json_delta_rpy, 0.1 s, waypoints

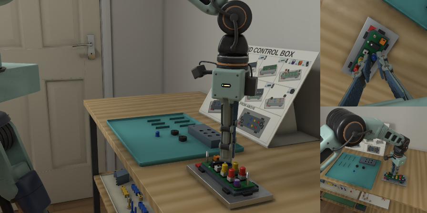R 655 44 71, 0 0 -100, 13 99 0, 17. Base. Camera 708 -655 338, -28 93 -24, 96 29 0

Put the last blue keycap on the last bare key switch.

{"arm": {"position": {"x": -38.4, "y": 37.7, "z": 25.8}, "rotation": {"roll": -0.4, "pitch": 0.1, "yaw": 0.0}, "grip": 0.21}, "base": {"forward": 0.2, "left": -0.1, "turn_left": 0.0}}
